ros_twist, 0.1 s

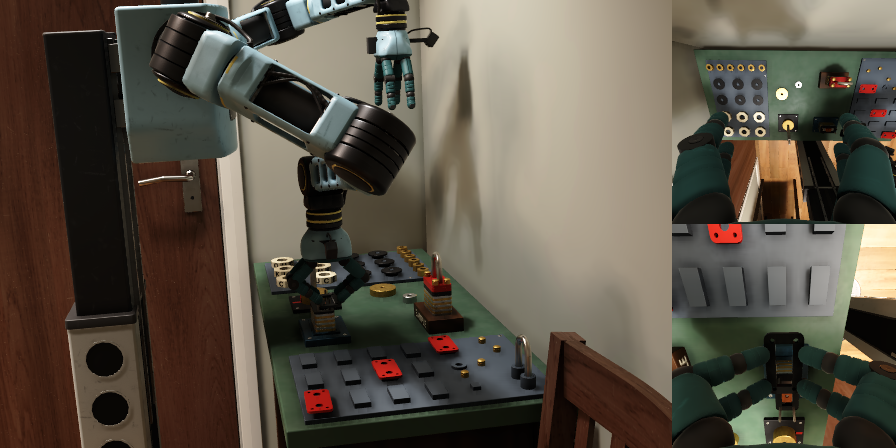R 258 -58 879, 0 -1 -100, -100 0 0, 24, tips 19 -20 109, 19 20 109, -19 20 109, -19 -20 109. L 442 216 1193, 0 0 -100, 0 -100 0, 112, tips 19 66 131, 19 -66 131, -19 -66 131, -19 66 131. Base. Camera 99 -1387 1305, 13 97 -21, 99 -14 -5

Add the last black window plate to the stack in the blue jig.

right_twist: {linear: {x: -0.009, y: 0.163, z: 0.028}, angular: {x: 0.00, y: 0.00, z: 0.00}}
right_gripper: {position: 0.009}
right_thumb: {thumb_x: 0.000, thumb_y: 0.000, thumb_z: 0.000}
right_index: {index_x: 0.000, index_y: 0.000, index_z: 0.000}
right_middle: {middle_x: 0.000, middle_y: 0.000, middle_z: 0.000}
right_ring: {ring_x: 0.000, ring_y: 0.000, ring_z: 0.000}
left_twist: {linear: {x: 0.000, y: 0.000, z: 0.000}, angular: {x: 0.00, y: 0.00, z: 0.00}}
left_gripper: {position: 0.112}
left_thumb: {thumb_x: 0.000, thumb_y: 0.000, thumb_z: 0.000}
left_index: {index_x: 0.000, index_y: 0.000, index_z: 0.000}
left_middle: {middle_x: 0.000, middle_y: 0.000, middle_z: 0.000}
left_ring: {ring_x: 0.000, ring_y: 0.000, ring_z: 0.000}
cmd_vel: {linear: {x: 0.000, y: 0.000}, angular: {z: 0.00}}
